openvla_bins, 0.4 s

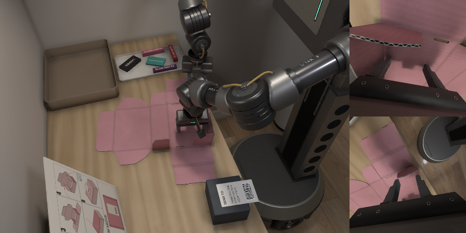R 86 -128 1241, 3 66 75, 99 6 -9, 42. L 63 45 1216, 1 44 90, -100 8 -3, 85. Camera 1770, -3 -65 -76

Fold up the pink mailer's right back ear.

103 118 137 129 164 171 132 128 128 128 128 128 128 196
